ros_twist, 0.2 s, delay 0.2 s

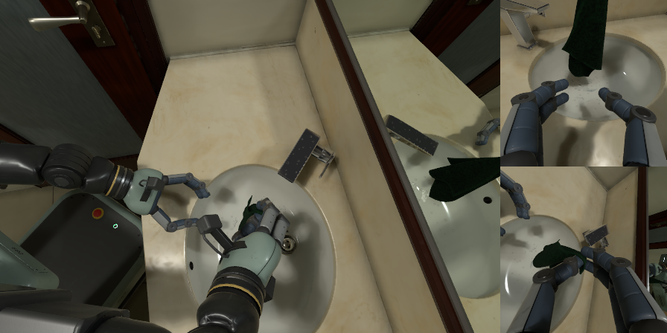R 437 -551 1019, 71 15 -69, 69 -37 62, 0, tips 0 -6 146, 12 4 147, -12 4 147. L 401 -423 871, 31 -77 -56, -93 -37 0, 44, tips 0 31 146, 12 -30 147, -12 -30 147. Camera 346 -554 1451, 32 14 -94, 54 -84 6

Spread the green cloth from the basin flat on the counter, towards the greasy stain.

right_twist: {linear: {x: 0.000, y: 0.000, z: 0.000}, angular: {x: 0.00, y: 0.00, z: 0.00}}
right_gripper: {position: 0.000}
right_thumb: {thumb_x: 0.000, thumb_y: 0.000, thumb_z: 0.000}
right_index: {index_x: 0.000, index_y: 0.000, index_z: 0.000}
right_middle: {middle_x: 0.000, middle_y: 0.000, middle_z: 0.000}
left_twist: {linear: {x: 0.000, y: 0.000, z: 0.000}, angular: {x: 0.00, y: 0.00, z: 0.00}}
left_gripper: {position: 0.044}
left_thumb: {thumb_x: 0.000, thumb_y: 0.000, thumb_z: 0.000}
left_index: {index_x: 0.000, index_y: 0.000, index_z: 0.000}
left_middle: {middle_x: 0.000, middle_y: 0.000, middle_z: 0.000}
